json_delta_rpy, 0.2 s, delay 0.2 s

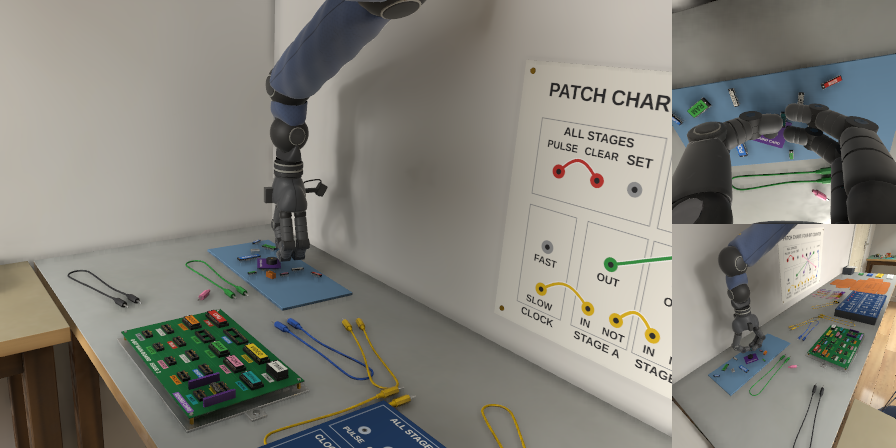R 884 -296 36, 3 1 -100, -84 -54 -3, 1, tips 0 -13 159, 15 10 160, -15 10 160. Camera -345 -635 507, 94 18 -30, 20 -98 4

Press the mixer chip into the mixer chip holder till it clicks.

{"arm": {"position": {"x": -53.7, "y": -2.3, "z": 5.4}, "rotation": {"roll": 0.0, "pitch": 0.5, "yaw": -7.7}, "grip": 0.00}}
